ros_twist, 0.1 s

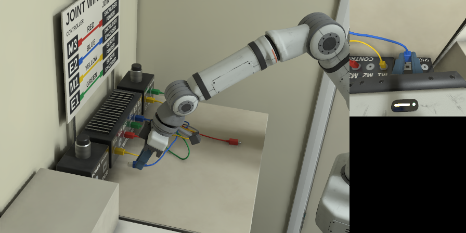R 621 412 76, 39 16 -91, -37 93 0, 15. Camera 103 1393 868, 35 -79 -50, -90 -43 6

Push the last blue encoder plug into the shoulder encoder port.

twist: {linear: {x: 0.074, y: 0.050, z: -0.060}, angular: {x: -0.02, y: 0.02, z: -0.42}}
gripper: {position: 0.000}
